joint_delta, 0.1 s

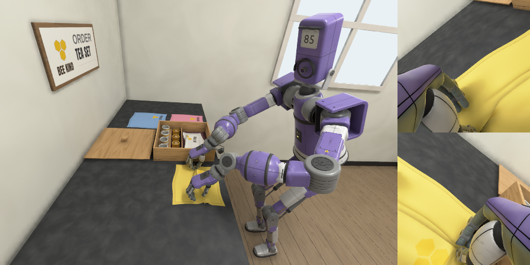R joints 85 2 -70 69 20 -76 64, 606 72 14, -1 0 -100, 100 -3 -1, 0, tips 15 42 121, 21 54 124, 4 60 123, -12 55 121. L joints 96 52 -86 89 48 -49 50, 608 257 24, 0 1 -100, -100 3 0, 31, tips 15 -25 125, 21 -70 125, 4 -71 125, -12 -67 122. Torso joints 410. Base. Camera 723 815 648, -13 -86 -49, -99 10 10

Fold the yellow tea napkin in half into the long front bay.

R499499499497501501500499t503520490i499487494m500495498r500500500 L505510505515506490501506t500504500i500497500m500498500r499493500 B500500500
